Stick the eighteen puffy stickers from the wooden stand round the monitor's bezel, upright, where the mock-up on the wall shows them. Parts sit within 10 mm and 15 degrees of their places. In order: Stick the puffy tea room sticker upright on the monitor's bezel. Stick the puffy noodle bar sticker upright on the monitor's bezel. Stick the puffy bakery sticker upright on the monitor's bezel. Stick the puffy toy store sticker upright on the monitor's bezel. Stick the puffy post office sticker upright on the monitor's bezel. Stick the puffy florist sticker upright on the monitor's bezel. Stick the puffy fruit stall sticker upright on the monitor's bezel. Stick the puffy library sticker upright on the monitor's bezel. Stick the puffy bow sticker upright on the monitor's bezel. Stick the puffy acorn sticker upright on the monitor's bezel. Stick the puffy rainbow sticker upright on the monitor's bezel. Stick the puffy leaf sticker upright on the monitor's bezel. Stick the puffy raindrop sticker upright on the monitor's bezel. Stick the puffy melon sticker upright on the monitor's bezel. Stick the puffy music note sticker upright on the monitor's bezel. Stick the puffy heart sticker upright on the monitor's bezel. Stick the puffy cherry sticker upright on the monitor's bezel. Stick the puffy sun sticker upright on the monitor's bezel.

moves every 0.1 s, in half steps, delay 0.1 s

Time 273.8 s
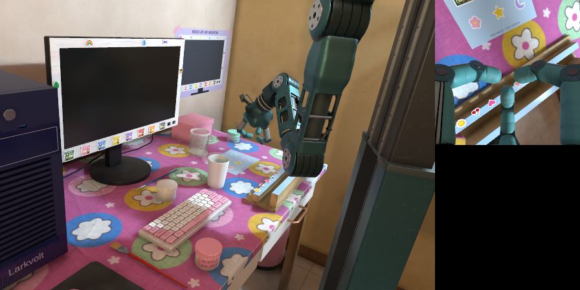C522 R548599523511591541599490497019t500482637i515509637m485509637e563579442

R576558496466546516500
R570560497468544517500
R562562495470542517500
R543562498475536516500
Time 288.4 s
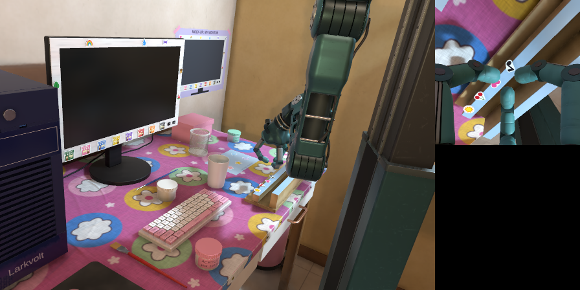C522 R561619511503600507593500462021t500481636i516509636m483510636e564580438

R505538495489516504500
R502520498495508503500
hold
hold
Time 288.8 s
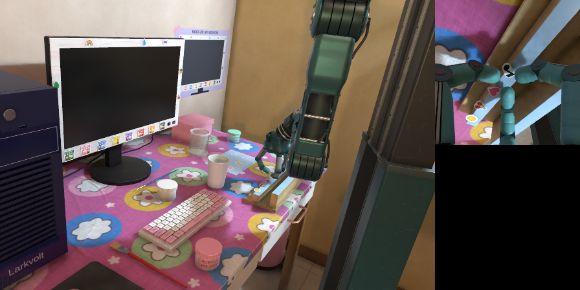C522 R562625510500600500588500453021t500481636i516509636m483510636e564580438

R500510502
R502518502
R502516500
R500510500
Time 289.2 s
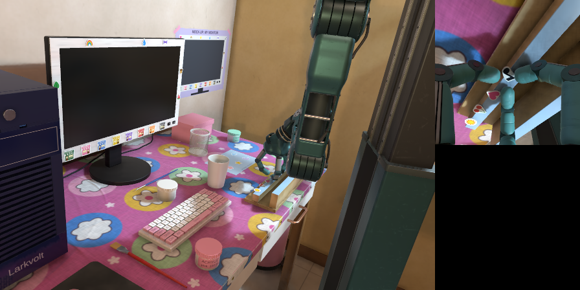C522 R562628510500600500589500454021t500481636i516509636m483510636e564580438

hold
R500502500
hold
Rm500500501
hold
R500496500
R500494500i501500501
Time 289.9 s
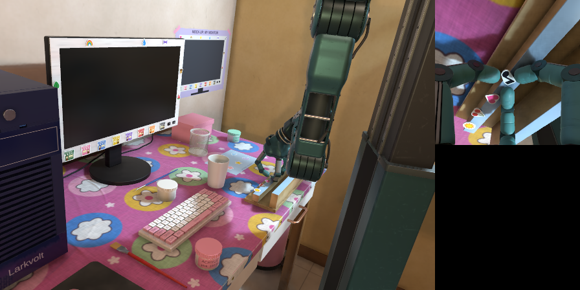C522 R562628510500600500589500454021t500481636i516509636m484509636e564580438

hold
R500502502
hold
hold
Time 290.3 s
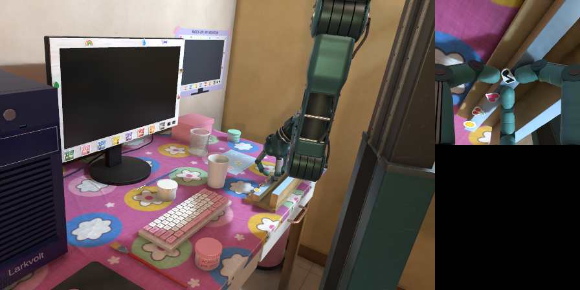C522 R562628511500600500589500454022t500481636i516510637m483510637e564580438

hold
Rt500505500i495497500m505497500
hold
Rt500505500i495497499m505497499
Rt500499500i495497499m501499499
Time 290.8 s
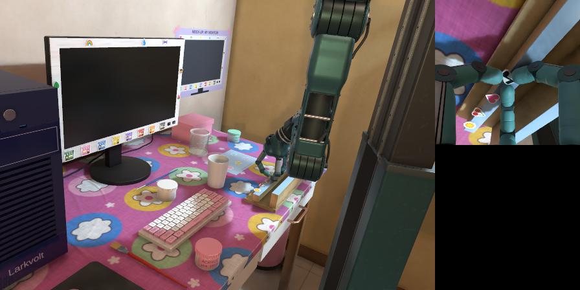C522 R562628511500600500589500454013t500485637i512507637m487508638e564580438

Ri495497500
Rt500502498i497499498m504498497
hold
hold
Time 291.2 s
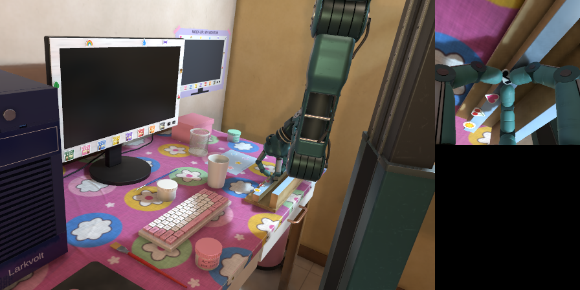C522 R562628511500600500589500454013t500484637i511506637m486508637e564580438

hold
R500496498
R500488500
R498468502507492495500
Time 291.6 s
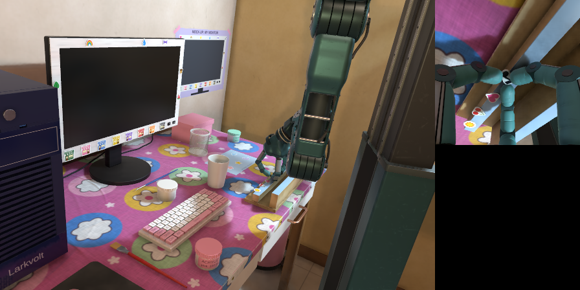C522 R562627511500600500589500454013t500484637i511506637m486508637e564580438

R493448503516482493500
R484432507525470488500
R473422513533460486500
R461422523537456485500
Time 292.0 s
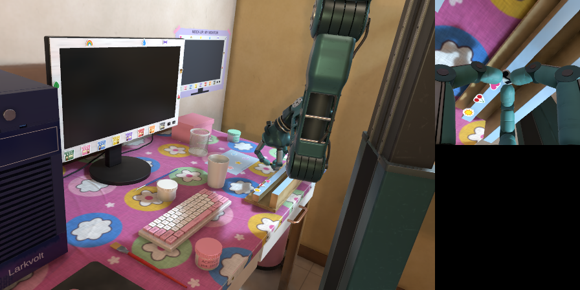C522 R559613513506598519596499473013t500484637i511506637m486508637e564580436

R454428530538454483500
R451432536538452483500
R446432537538452483500
R445434534540454483500
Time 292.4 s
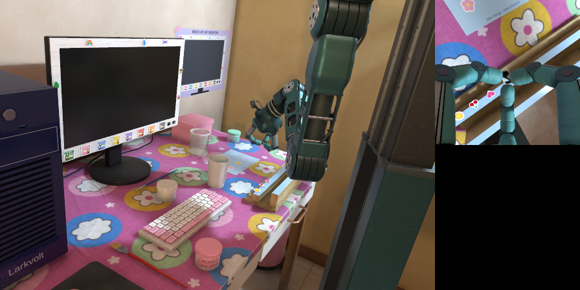C522 R548597521507587549599488507013t500484637i511507637m486508637e564580438

R445434534540454481500
R445434534540454481500
R443434534540456483500
R441434532540456481500
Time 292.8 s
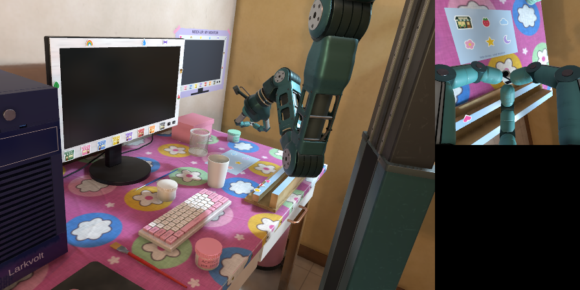C522 R535582529497568573589468533013t500484637i511507637m486508637e563579443

R439432531540456481500
R439432531540456481500
R437434531541456479500
R437434531541458479500
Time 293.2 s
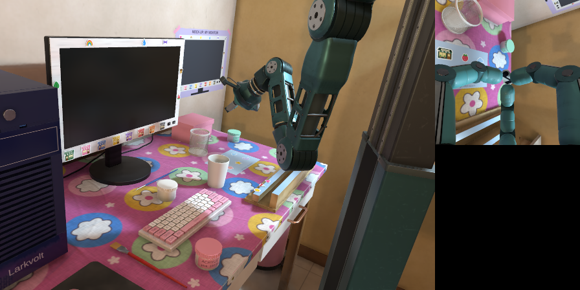C522 R521567537478545587568444546013t500484637i511507637m487508637e559578451

R435432531542458479500
R436432529542458479500
R436432527542460479500
R434432526541460479500
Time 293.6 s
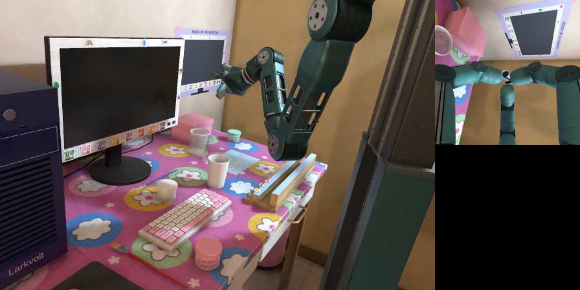C522 R507551543456522587543420542013t500484637i511507637m487508637e554575461

R432432528542460479500
R432432528543460477500
R432434526543460477500
R432438528541462479500
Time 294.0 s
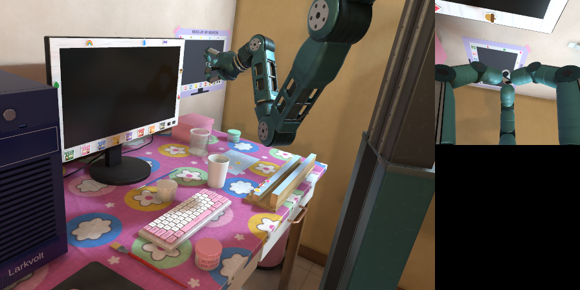C522 R491536549434505575518404523013t500484637i511507637m487508637e548569474

R431446530538464481500
R435460531532470482500
R441472532525476484500
R450484529520482490500
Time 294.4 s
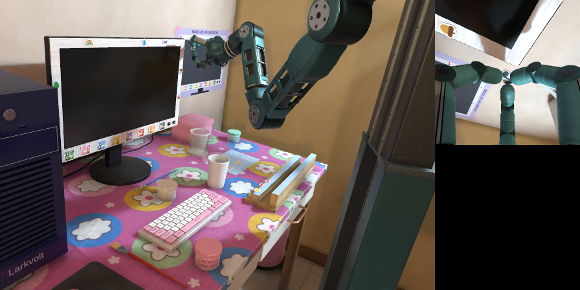C522 R476526555418499558502400501013t500484637i511507637m487508637e541561485

R461492521514486492500
R480498510
R493498503502498498500
R500500500
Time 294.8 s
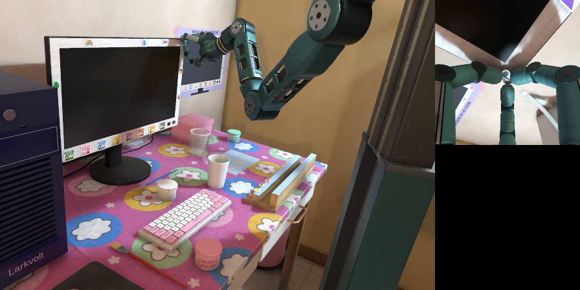C522 R471525558415499552498400495013t500484637i511507637m487508637e539558488

hold
hold
R498500502
R495500503
Rt500503498i498499499m505498497
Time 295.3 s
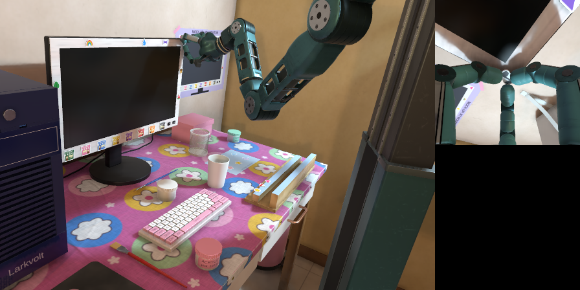C522 R471525559415499552498400495013t500484637i511507637m487508637e539558488

hold
hold
Rt500505497i496497497m507497496
Rt500506496i494496496m509496494
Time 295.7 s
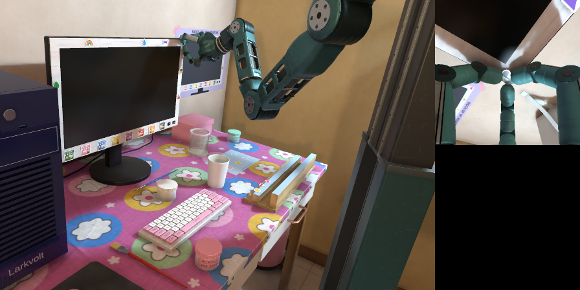C522 R470525559415499552498400495013t500484636i512507637m487508637e539558488

Rm509496494
Rt500507496m509496494
R496500501m509496494
R493498503m509496494
R495498503m509496494
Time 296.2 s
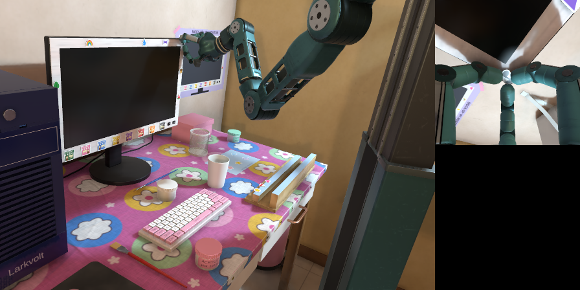C522 R470526559415499552498400495013t500484637i512507637m487508637e538558488

Rt500507495i493496495m510496493
Rt500508494i492495494m511495492
Rt500509494i491494494m512495492
R498500502m512495492
Rm512495492
Rm512495492
Rm512495492
R500500500m512495492
Rm512495492
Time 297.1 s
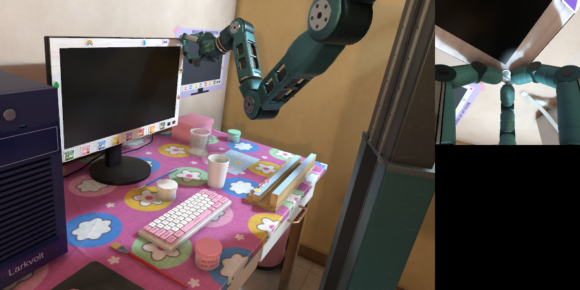C522 R470526559415499552498400495013t500484637i512507637m487508637e538558488

Rm512495492
Rm512495492
Ri491495494m512496492
R498500502t500504497i496497497m506498496
R495500503t500499500i499500500m500500501
Ri501501500m499501500
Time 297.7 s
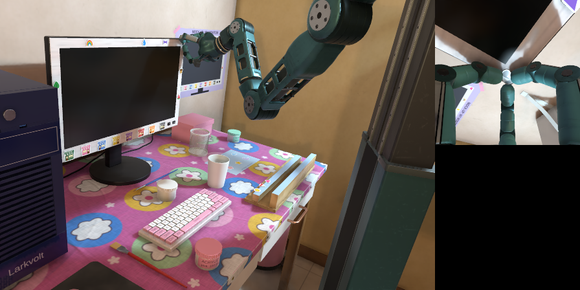C522 R470526559415499552498400495013t500484637i512507637m487508637e538558488

R495500503t500498500
Rt500499500
R500500502
R500500500i502501501
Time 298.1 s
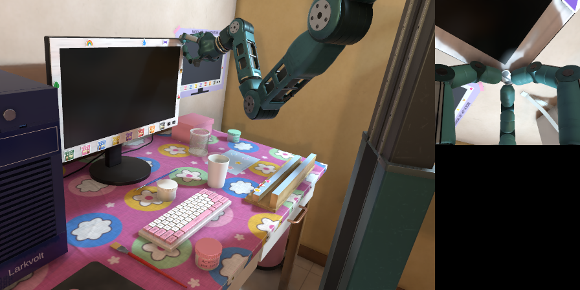C522 R470525559415499552498400495014t500483636i512507636m486508636e538557488

Ri502501501
Rt500501500
hold
Ri502501501
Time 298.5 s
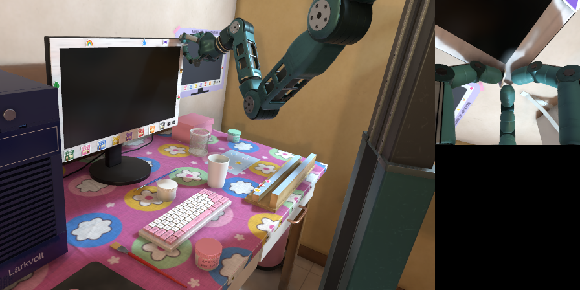C522 R470525559415499552498400495015t500483636i513507637m486508637e538558488

hold
Ri500500501m501500500
Rt500505500i496497500m505497500
hold
Rt500505500i495497500m505497500
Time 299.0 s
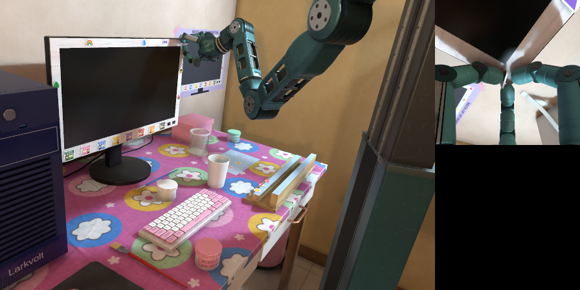C522 R470525559415499552498400495008t500487636i510506637m489506637e538558488

Rt500504500i495497500m505497500
Rt500499500i495497500m502499500
Rt500501498i498499498m502499498
Rt500502498
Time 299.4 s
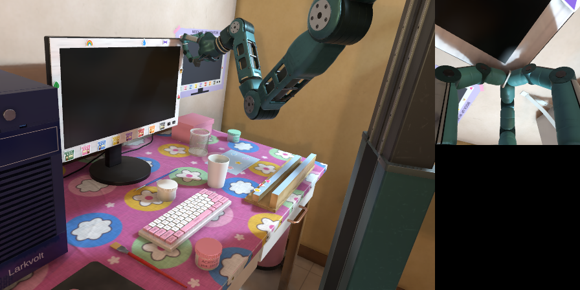C522 R470525559415499552498400495003t500488637i506504637m491505637e538558488

Rt500504498i499499498m503498498
Ri499499499
hold
hold
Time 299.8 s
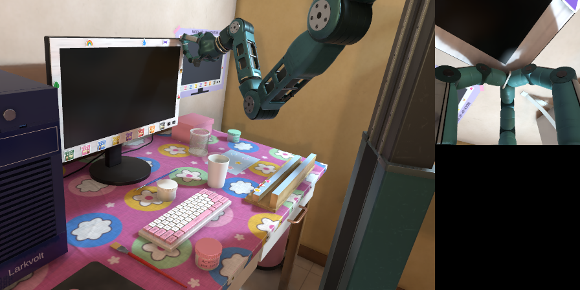C522 R470525559415499552498400495002t500489636i507504636m492505636e538558488

R502500498
R507500497
R518502489496504501500
R532504480489510506500
R548514474480516510500
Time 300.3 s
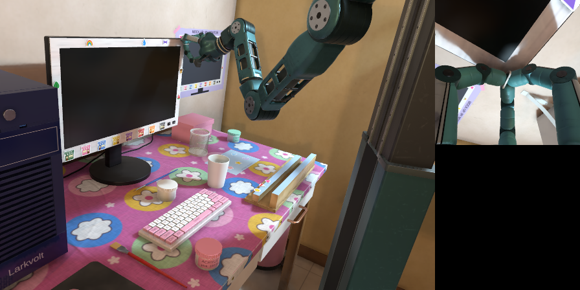C522 R473526557416499554499400497002t500489636i507504636m492505637e540560487

R556526472471520513500
R557540476465524514500
R549552487463528515500
R542560496461530515500
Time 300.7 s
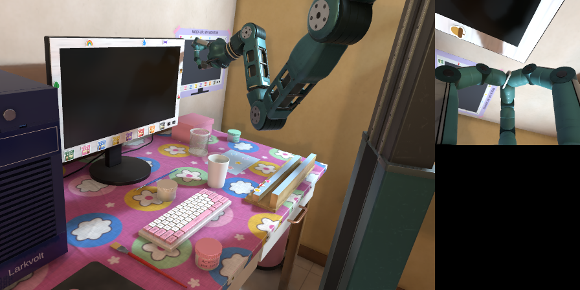C522 R485533553426505567510402519002t500489636i507504636m492505637e546566479

R537564499461528515500
R537564499461528515500
R538564501461530515500
R537564499459530515500
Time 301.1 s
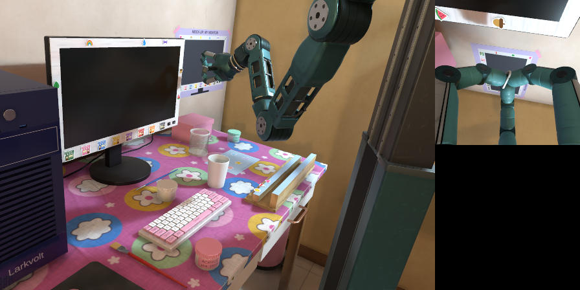C522 R494547552441519578528414543002t500489636i507504636m492505637e550570473

R537566499461528513500
R535566498461528513500
R535564498461530513500
R535562498461530513500
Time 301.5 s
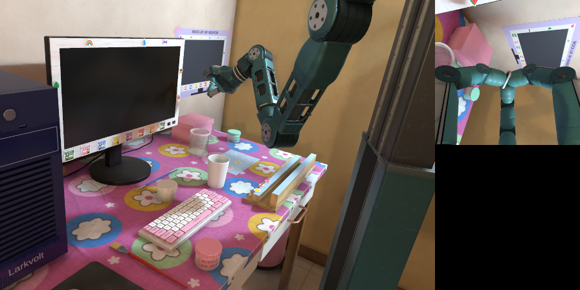C522 R502562552456538581548433557002t500489636i507504636m492505637e553573469

R535564498461532513500
R535564498461532515500i500498500m502498499
R535566496461532513500i500498500m502498499
R535564496463532513500i499498499m502498498
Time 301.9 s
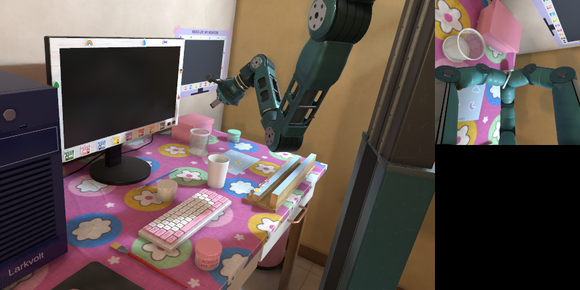C522 R510577552469558576568457560002t500489636i507504637m492505637e555574466

R533562496463532513500i499498499m502498498
R534562494461530513500
R534564494461532513500
R533562496463532513500
